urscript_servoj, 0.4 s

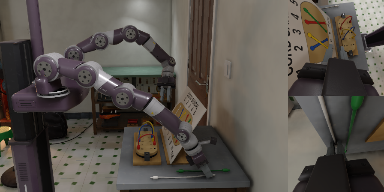R joints 8 100 8 20 16 23 154, 696 -257 817, 49 4 -87, -8 100 0, 12. L joints 7 63 2 70 -140 -66 40, 546 119 1030, -13 -61 -78, -95 30 -8, 24. Torso joints 841. Base. Camera 428 -1221 1433, 0 96 -27, 100 -1 -1
servoj([0.1456, 1.7456, 0.1439, 0.3533, 0.2830, 0.4033, 2.6863]) # right
rq_move(223) # right
servoj([0.1292, 1.0946, 0.0435, 1.2169, -2.4404, -1.1501, 0.6923]) # left
rq_move(190) # left
set_torso([0.841])
set_base([0.000, 0.000, 0.0000])

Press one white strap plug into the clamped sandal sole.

servoj([0.1452, 1.6619, 0.2121, 0.3910, 0.2993, 0.3836, 2.6696]) # right
rq_move(255) # right
servoj([0.1290, 1.0922, 0.0441, 1.2195, -2.4404, -1.1497, 0.6921]) # left
rq_move(171) # left
set_base([0.000, 0.000, 0.0002])
